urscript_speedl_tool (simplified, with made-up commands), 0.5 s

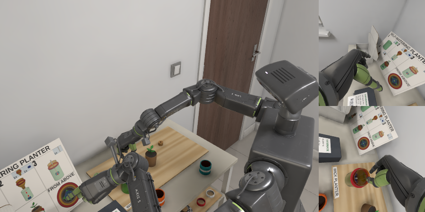R -129 781 864, 1 100 9, -100 2 -5, 4, tips 15 33 125, 15 61 126, 6 43 74, -10 40 66, -21 39 60. L -246 704 625, -52 70 48, 67 -1 74, 72, tips 15 12 123, 15 -106 124, 6 -44 75, -10 -40 66, -21 -39 60. Base. Camera 982, 1 52 85, 100 -1 0

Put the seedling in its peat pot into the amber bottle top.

right: speedl(in_tool([-0.130, -0.027, -0.029, -0.11, 0.15, 0.42]), a=5)
right: rq_move(150)
right: set_thumb([0.000, -0.048, 0.000])
right: set_index([-0.001, 0.046, 0.000])
right: set_middle([0.000, 0.000, 0.000])
right: set_ring([0.000, 0.000, 0.000])
right: set_little([0.000, 0.000, 0.000])
left: speedl(in_tool([-0.023, 0.159, 0.052, -0.21, -0.01, 0.20]), a=5)
left: rq_move(105)
left: set_thumb([0.000, -0.018, 0.003])
left: set_index([-0.001, 0.017, 0.004])
left: set_middle([0.000, 0.000, 0.000])
left: set_ring([0.000, 0.000, 0.000])
left: set_little([0.000, 0.000, 0.000])
set_base([0.000, 0.000, 0.000])
